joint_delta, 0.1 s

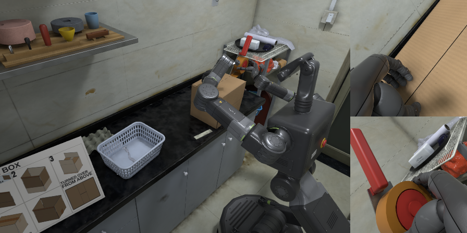R joints 36 57 -20 118 -20 -69 151, 597 -426 285, 100 7 0, 7 -98 16, 96, tips 13 -10 123, 20 106 123, 3 106 126, -13 104 122, -28 100 105. L joints 115 6 -87 76 73 -76 56, 585 -89 248, 1 0 -100, -96 29 -1, 40, tips 15 -22 124, 21 -78 125, 4 -76 125, -12 -79 122, -28 -80 109. Torso joints 183. Base. Camera -160 933 934, 58 -56 -60, -69 -73 2

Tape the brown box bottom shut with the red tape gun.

R517499499506505500478490t503534502i498478504m502478501r502489502l500501500 L498500498502500501500506t500504501i500499500m500498500l500499500 B500500500
